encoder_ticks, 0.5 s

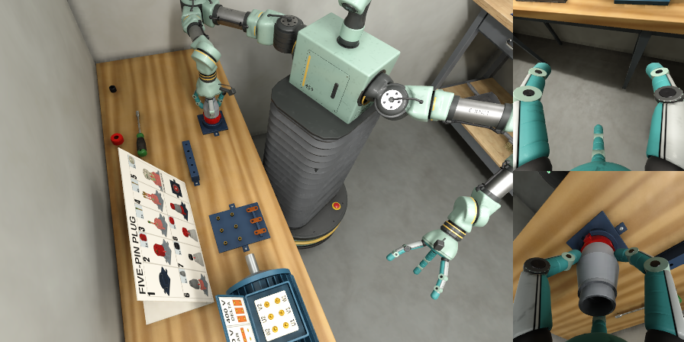R joints 86 71 -86 137 125 -111 106, 328 -312 86, 0 0 -100, 100 -7 0, 55, tips 0 -37 146, 32 16 146, -28 18 145. L joints 43 119 -94 122 -65 -13 -90, 296 575 69, 76 3 -65, 24 -94 24, 142, tips 0 82 147, 71 -41 147, -71 -41 147. Torso joints 303. Base. Camera 849 401 992, -42 -36 -84, -72 70 6
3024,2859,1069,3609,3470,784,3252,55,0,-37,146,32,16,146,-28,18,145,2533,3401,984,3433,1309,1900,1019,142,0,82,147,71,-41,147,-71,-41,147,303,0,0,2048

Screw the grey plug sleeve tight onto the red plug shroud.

3154,2852,1075,3598,3640,698,3308,64,0,-41,146,35,18,146,-34,20,145,2534,3401,983,3433,1309,1901,1019,142,0,82,147,71,-41,147,-71,-41,147,303,0,0,2048
